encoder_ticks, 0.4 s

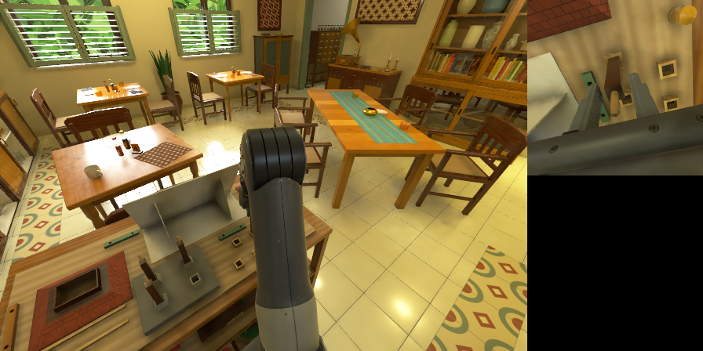R joints 25 36 85 0 59 66, 481 -194 119, 0 0 -100, -100 1 0, 36. Torso joints 498. Base. Camera 12 101 719, 65 -48 -59, -59 -80 0
2331,2462,3015,2051,2716,2796,36,498,0,0,2048

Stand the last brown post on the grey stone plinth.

2331,2465,3016,2051,2713,2797,0,498,0,0,2048
